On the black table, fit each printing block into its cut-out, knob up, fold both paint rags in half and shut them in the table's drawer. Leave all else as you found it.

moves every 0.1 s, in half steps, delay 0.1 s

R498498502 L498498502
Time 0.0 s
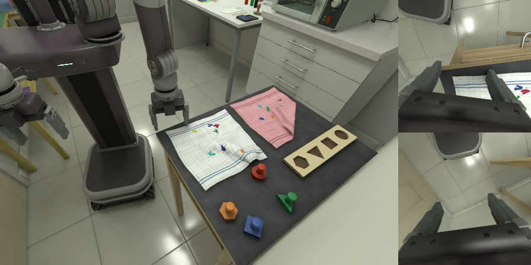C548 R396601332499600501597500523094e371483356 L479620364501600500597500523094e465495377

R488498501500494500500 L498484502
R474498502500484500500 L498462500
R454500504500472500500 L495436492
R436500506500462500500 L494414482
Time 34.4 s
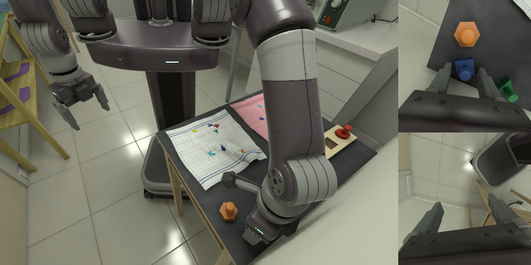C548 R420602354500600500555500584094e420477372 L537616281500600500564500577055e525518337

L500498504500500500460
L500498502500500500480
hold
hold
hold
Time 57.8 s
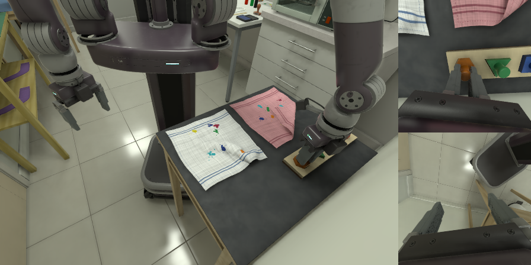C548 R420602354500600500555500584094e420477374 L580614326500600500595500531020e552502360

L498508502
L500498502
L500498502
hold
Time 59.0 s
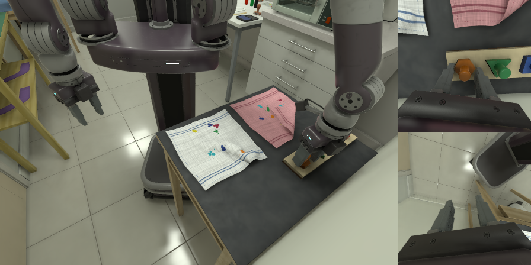C548 R420602354500600500555500584044e420477374 L580614326500600500595500531044e552503360

R487496491500492500500 L498478500
R472496480500482500500 L498454502
R453496468500470500500 L486434503500506500500
R440494455500460500500 L468426503500514500500
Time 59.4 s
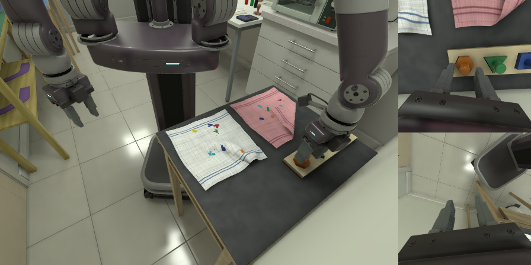C548 R417601351500600500547500588044e418477373 L580608326500600500595500530044e551500361

R433492450500456500500 L436444506500528500500
R433492450500458500500 L406474508500542500500
R446494459498464502500 L388494510500550500500
R461496469498474502500 L384500510500552502500
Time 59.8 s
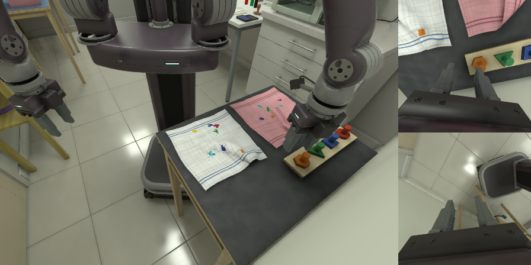C548 R404600341501600500519499598044e410479370 L565599327501600500600499508044e542490364

R478496484498486502500 L386500510502552502500
R490498495 L386498510500552502500
L386498510500552502500
R500500502500500500500 L386498510500552502500
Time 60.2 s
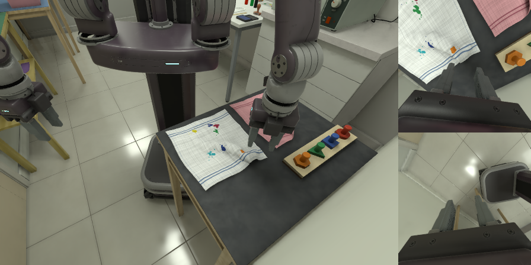C548 R400600338500600500510500600044e407480368 L542599328501600500596499471044e529485365

R500498502 L386500510500552502500
R500498502 L386500508500550502500
L386500508500550502500
L386500510500552502500
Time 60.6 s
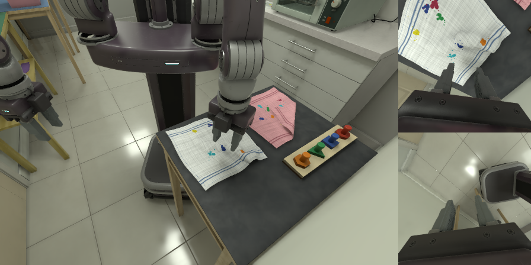C548 R400600338500600500510500600044e407480368 L515599329501600500576499435044e513483366

L386500510500552502500
L386500510500552504500
L386500508500552504500
L384500508500552502500
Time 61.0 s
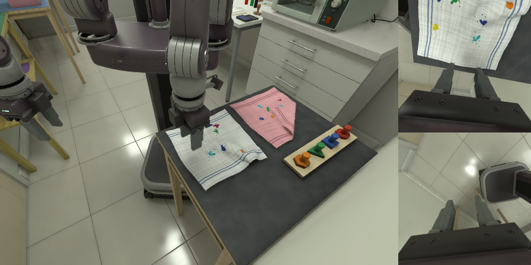C548 R400600338500600500510500600044e407480368 L495599330501600500552499414044e504483366

L384500508500552502500
L386498508500552502500
L390500510502550502500
L394500507500548504500
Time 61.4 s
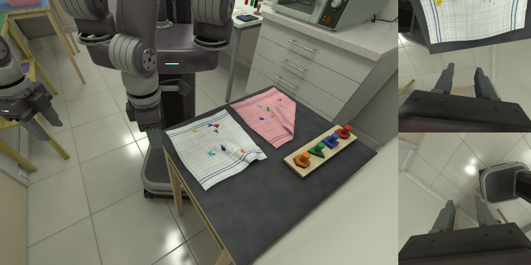C548 R399600338500600500510500600044e407480368 L471599332501600500517500401044e491485367

L412500508500540504500
L434498506500530502500
L464498503500516502500
L486500503500506502500
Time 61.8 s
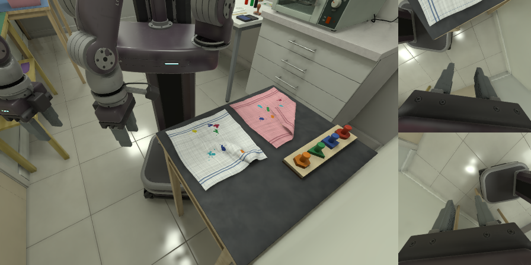C548 R399600338500600500510500600044e407480368 L454599333501600500491500400044e480488368

hold
hold
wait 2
R502498502 L504498502
R502496504
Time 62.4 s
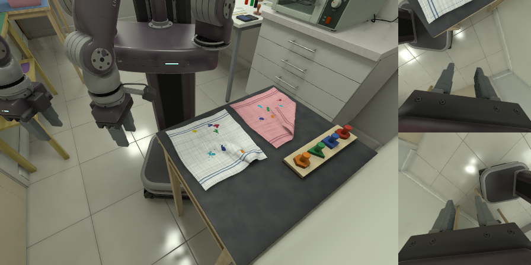C548 R399600338500600500510500600044e407480368 L454599333500600500490500400044e480488368

L504500500
R502498502
hold
hold
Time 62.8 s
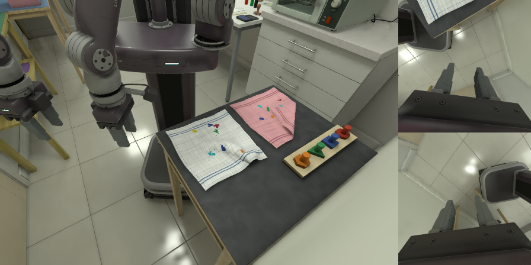C548 R400599338500600500510500600044e407479369 L454600332500600500491500400044e480488367

B499501502
B496503510
L502498504 B491507523
B486511537
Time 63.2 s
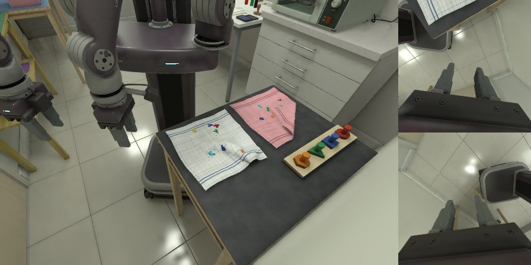C548 R401600338500600500509500600044e408480369 L455600333500600500492500400044e481488368

B481515549
B476518559
B473520568
B471521574
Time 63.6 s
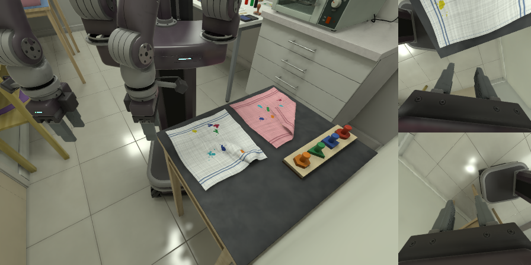C548 R419600337500600500495500600044e423479369 L474600340500600500505500400044e495488378

B469522577
B469522577
B469522576
B471520572
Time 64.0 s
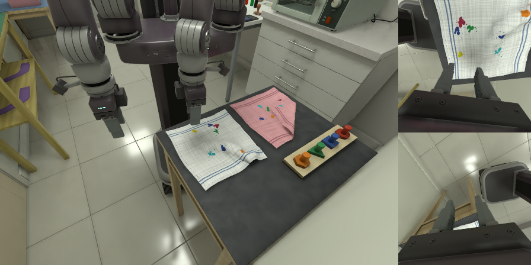C548 R449599342500600500474500596044e445479373 L502600356500600500527500404044e514488398

B475518564
B479516555
B483513543
B488509530
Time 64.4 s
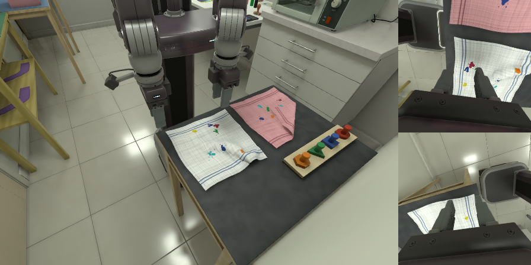C548 R474599351500600500456500590044e464480381 L523600375500600500544500410044e527488418

B494505517
hold
hold
hold
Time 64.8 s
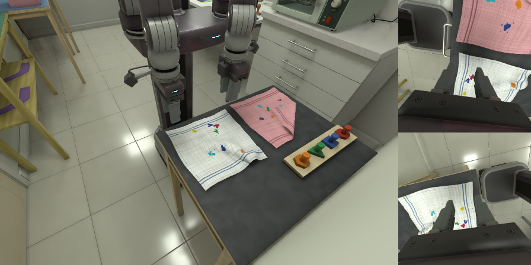C548 R481599355500600500450500587044e470480384 L529600382500600500550500413044e530488425

hold
hold
R501514506 L498522504498502500500
R499534508498502500500 L494548501498504498500
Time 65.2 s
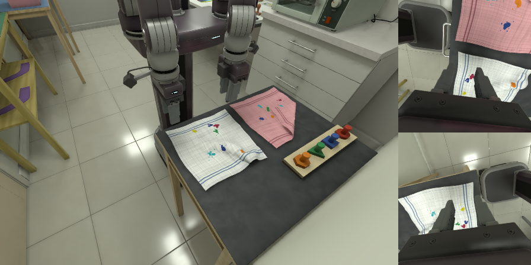C548 R481599355500600500450500587044e470480384 L528600381500600500550500413044e530488425

R497552508496504498500 L492570499496504498500
R497562510496506498500 L492576501496504498500
R497562510498504498500 L494568503
R499554508 L498552504
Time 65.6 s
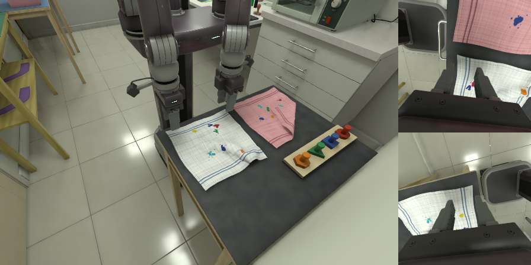C548 R480610356501600498453502588044e472486379 L527613381501600498547498412044e528497419

R500544504 L500526502
R500534502498500500500 L500508504
R500518504
hold
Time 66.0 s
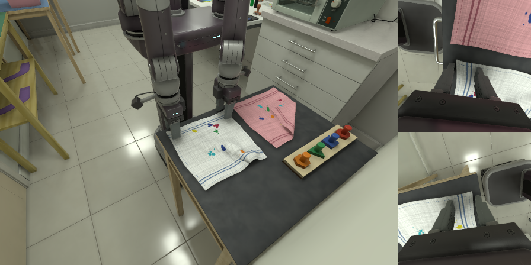C548 R480620357501600498453502588044e474495373 L527620381501600498547498412044e528502417

L500498502
hold
hold
R500500500 L502500502
R500502498 L502504502
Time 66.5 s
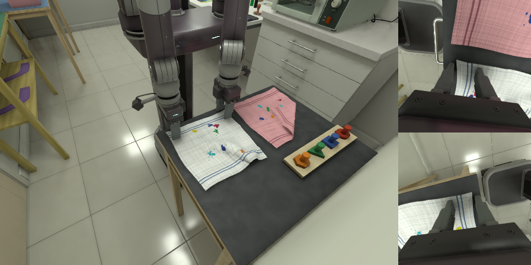C548 R480621357501600498453503588044e474495373 L527620381501600498547498412044e528502417

R500504500
R502504502 L500504502
L500504502
R500504502 L500506502
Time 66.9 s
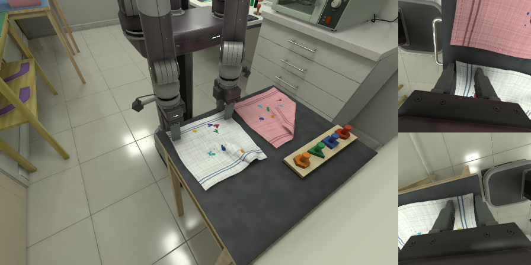C548 R480621356501600498453502588044e474496373 L527621381501600498547498412044e528503416

hold
hold
L500504502500500500500
R500504502500500500500
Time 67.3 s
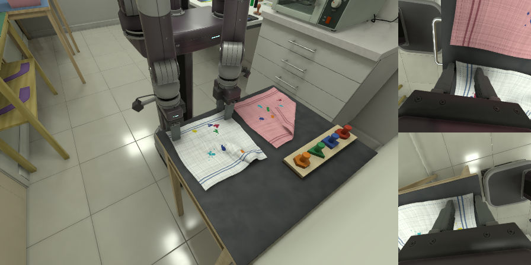C548 R480621356501600498453502588044e474496372 L527621381501600497547497412043e528503416

R500502502 L500504502498500500500
hold
hold
hold
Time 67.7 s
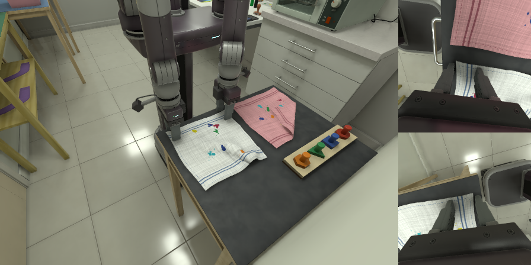C548 R480621356501600498453502588044e474496372 L527621381501600497547496412043e528503416

R502502502500500500460 L500502500500500500460
R504502502500500500460 L502502498500500500460
R506502499500500500460 L502504498500500500464
R504504504502500500494 L500504502
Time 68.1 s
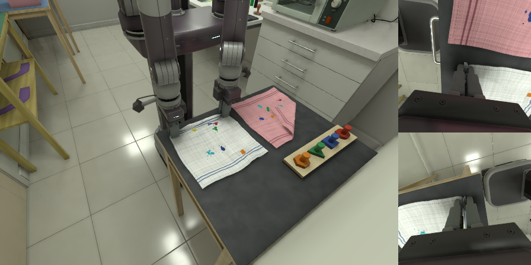C548 R481621356501600498453502588004e475496372 L527621380501600496547496412003e528503416

R504504504502500500495 L500504500
R504502502 L502502498
R504490502 L502492498
R504478502 L500480500
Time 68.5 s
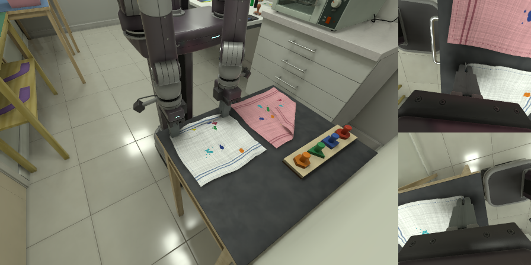C548 R481621356501600499453502588003e475496372 L527621380502600497547497412003e528503416

R502480502 L500482502
L500490504
hold
hold
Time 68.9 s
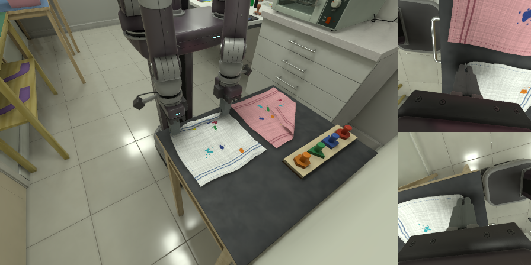C548 R482618356501600499453501588003e474494374 L527618380501600497547497412003e528501417

R507478489498498500500 L505478491500498500500
R514454479498496502500 L513452483500496500500
R521428466500496502500 L518426472502496500500
R524414458502496502500 L523412466504494502500
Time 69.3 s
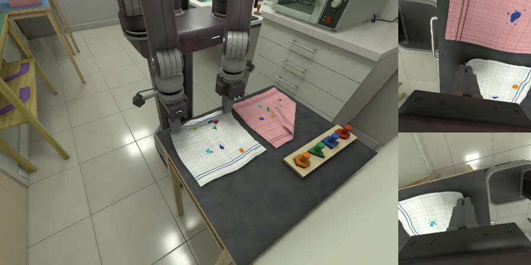C548 R484612352500600498452502587003e474491376 L529612377501600497548497412003e529498418

R528404449502494500500 L526404459504494502500
R529404447500494500500 L528402459502494502500
R531402447498494500500 L530400455498494500500
R531402447496494500500 L530402453494494499500
